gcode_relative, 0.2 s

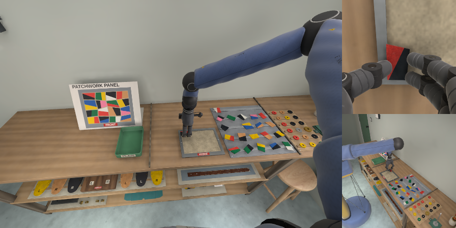R 668 -145 34, 1 1 -100, -100 6 -1, 20, tips 0 -22 176, 15 21 178, -15 20 178. Base. Head -5 45. Camera 139 -12 726, 70 -5 -71, -8 -100 0

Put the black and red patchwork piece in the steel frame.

G91 G1 X-4.0 Y-12.2 Z14.3 A0.1 B0.0 C2.0 S25.5
M100 (thumb) 0.0 -2.4 -0.1
M100 (index) 0.0 2.9 0.1
M100 (middle) 0.0 2.9 0.1
